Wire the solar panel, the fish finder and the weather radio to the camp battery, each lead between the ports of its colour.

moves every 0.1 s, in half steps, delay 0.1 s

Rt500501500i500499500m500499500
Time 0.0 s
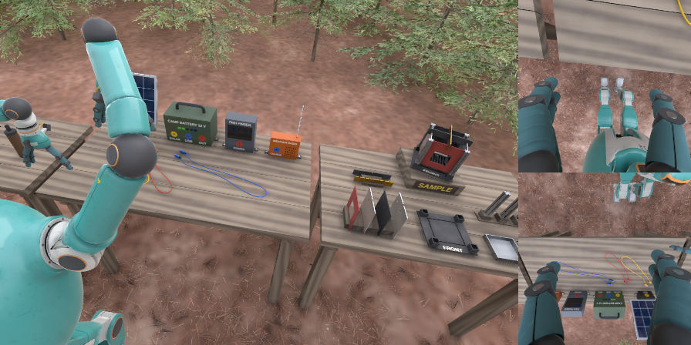C543 R416621419499600500400499509126t500425646i512574647m488574647e445600361 L320693447500600500600500491126t500575645i512426647m488426647e247647435

R500502502t500509500i500491500m500491500 L493494496
Rt500512500i500488500m500488500 L484486485
R500502502t500511500i500489500m500489500 L469474475
R500502502t500508499i500490499m500490499 L454460462
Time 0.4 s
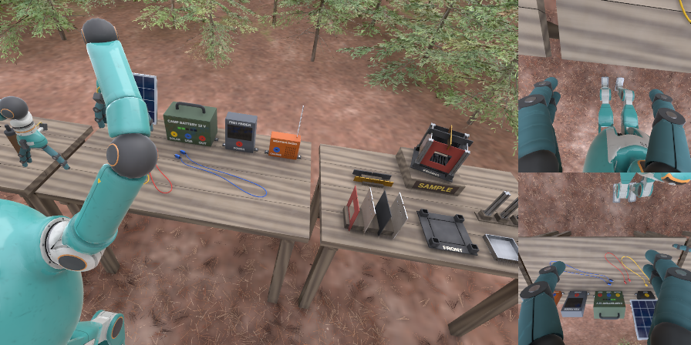C543 R416622419499600500400499509115t500433646i512565647m488565647e445600361 L318691446500600500600500491126t500575645i512426647m488426647e245646434

Rt500507500i500489500m500489500 L444452454
Rt500506500i500489500m500489500 L444452454
Rt500506500i500488500m500488500 L454460462
Rt500507500i500489500m500489500 L467472473
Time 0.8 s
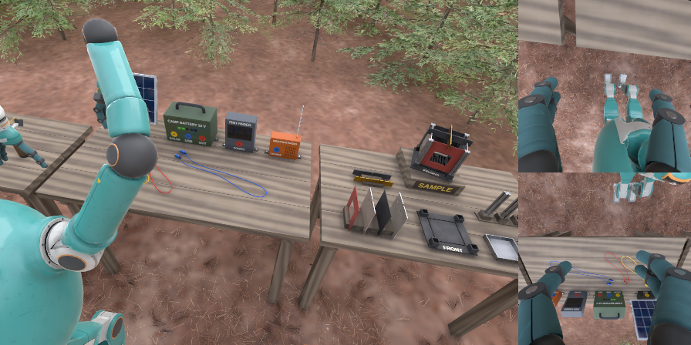C543 R416622419499600500400499509091t500443646i512551647m488551647e445600361 L306681436501600501600499491126t500575645i512426647m488426647e235641426

Rt500508500i500489500m500489500 L480484484
Rt500508500i500488500m500488500
Rt500509500i500488500m500488500
Rt500509500i500488500m500488500
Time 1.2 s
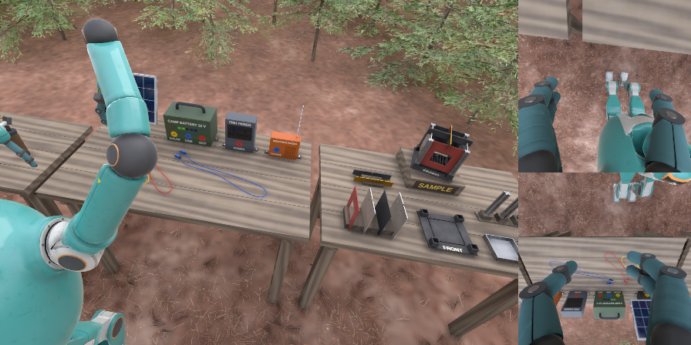C543 R416622419499600500400499509068t500452646i512537647m488537647e445600361 L302678433501600500600499491126t500575645i512426647m488426647e231639421

Rt500509500i500488500m500488500
Rt500511500i500487500m500487500
Rt500512500i500494500m500494500
Rt500512500i500494500m500494500
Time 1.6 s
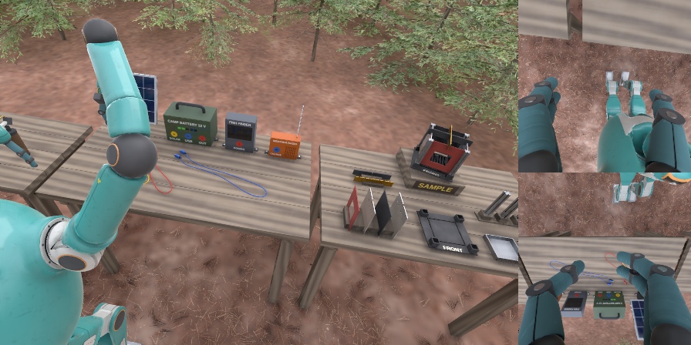C543 R416622419499600500400499509042t500464646i512523647m488523647e445600361 L302678433500600500600500491126t500575645i512426647m488426647e231639422

Rt500513500
Rt500506498i500494498m500494498 B505498499
Rt500502500i500499500m500499500 B516495497
Rt500505499i500497499m500497499 B530491495
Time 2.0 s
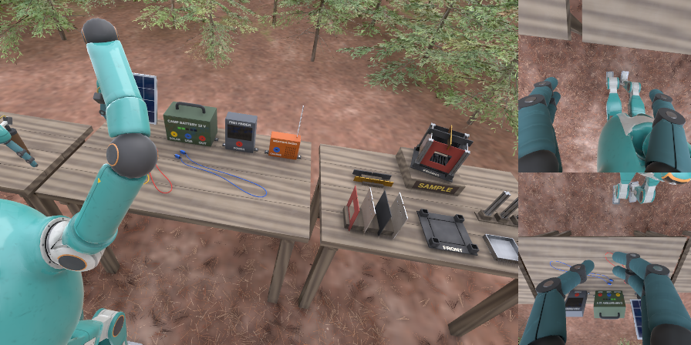C543 R417622419499600500400499509026t500476646i512519647m488519647e445600362 L303678433500600500600500491126t500575645i512426647m488426647e231639422

Rt500517494i500489496m500489496 B542487493
Rt500503500i500501500m500501500 B551483491
B555482490
B556482490
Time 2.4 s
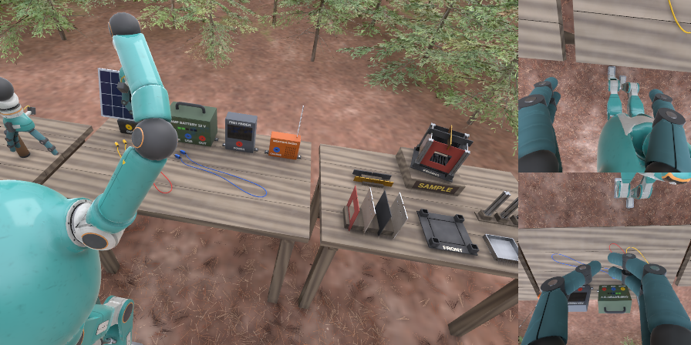C543 R427622437499600500401499511012t500485643i512514645m488514645e452600376 L313678454501600500599500488126t500575645i512426647m488426647e240639441

B552483490
B545485491
B534489494
B521493496
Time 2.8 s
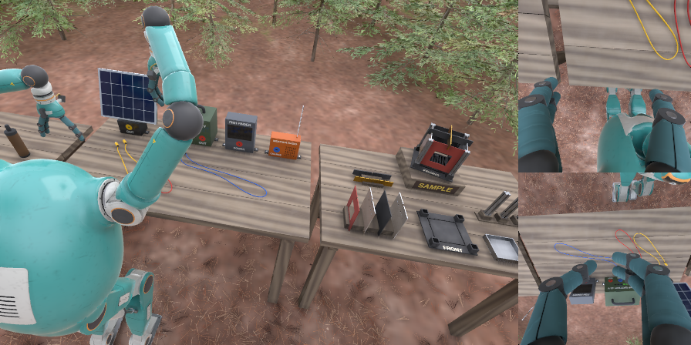C543 R439622457499600500401499514022t500480645i512519646m488519646e463600395 L326678476500600500599500485126t500575645i512426647m488426647e252639466

B508497498
B502495500
B502488501
B505479500
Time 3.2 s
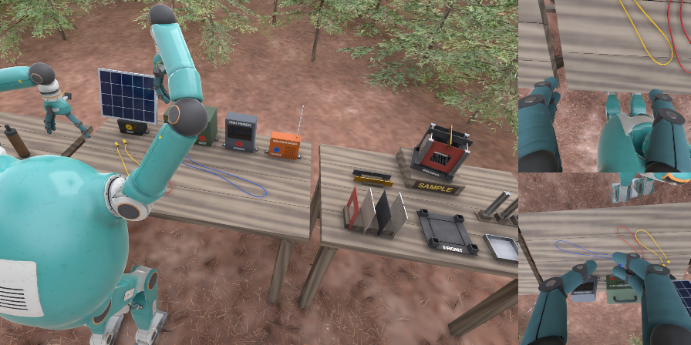C543 R441622459500600500401500515022t500480645i512519646m488519646e466600399 L328678479501600500599499485126t500575645i512426647m488426647e256639472

B508473500
B509470500
B509471500
B508475500
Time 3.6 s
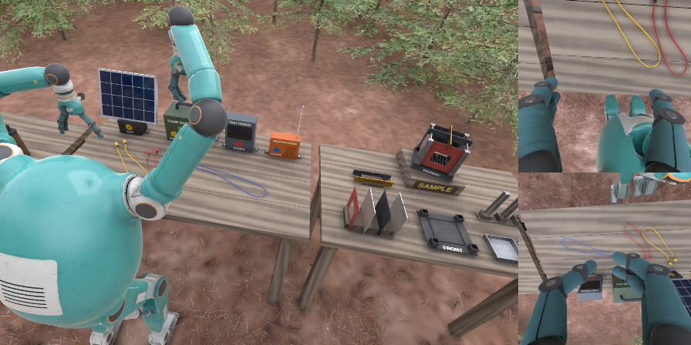C543 R454622461499600500401499515022t500480645i512519646m488519646e477600401 L341678481500600500599500485126t500575645i512426647m488426647e267639473

B506481500
R496500501 B503488500
hold
L496500499500500500500
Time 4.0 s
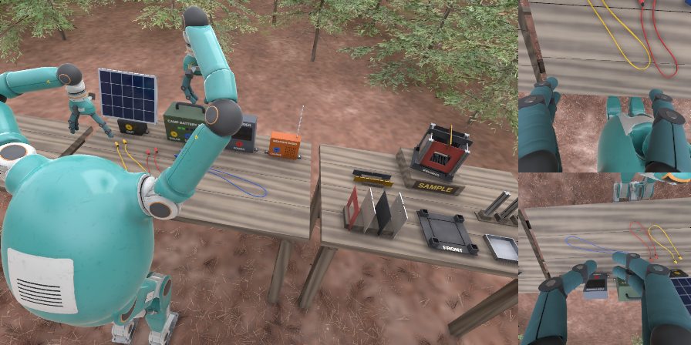C543 R462622462499600500401499515022t500480645i512519646m488519646e486600402 L349678482500600500599500485126t500575645i512426647m488426647e276639474

L496500499
hold
hold
hold
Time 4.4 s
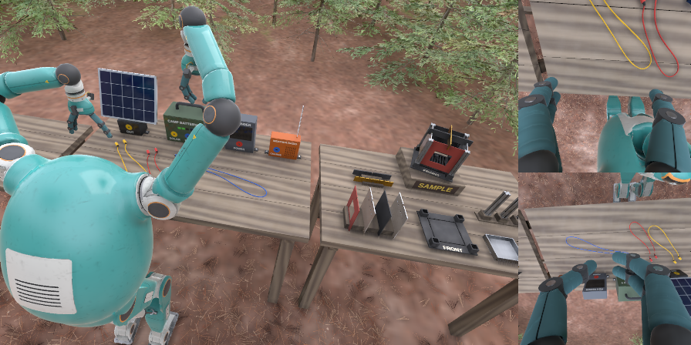C543 R461622462499600500401499515022t500480645i512519646m488519646e486600402 L348678482500600500599500485126t500575645i512426647m488426647e276639474

hold
hold
hold
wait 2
R502502500
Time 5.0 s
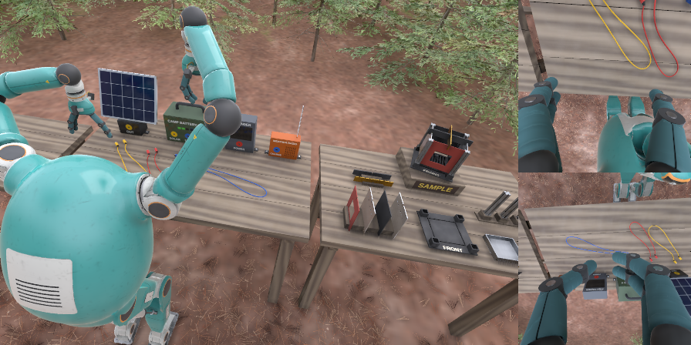C543 R461622461499600500401499515022t500480645i512519646m488519646e486600402 L348678482500600500599500485126t500575645i512426647m488426647e276639474

R506504499499502504500
R512508497498502509500
R516514496498502511500
R517520494499502515500
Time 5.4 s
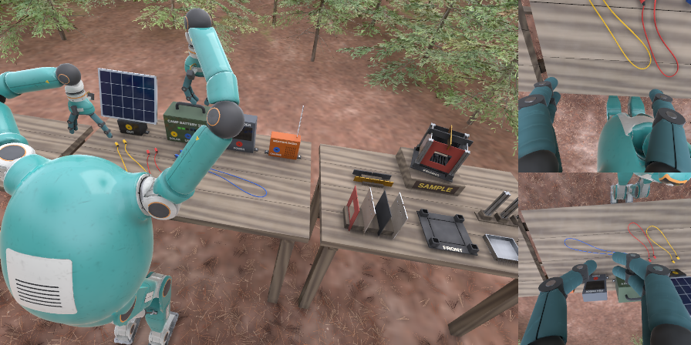C543 R463623461495600499401495515022t500480645i512519646m488519646e488601402 L348678482500600500599500485126t500575645i512426647m488426647e276639474

R521524493498504517500e532522486
R523528492495504522500e534526486
R523534492494504524500e540534488
R523538492495504528500e547544489
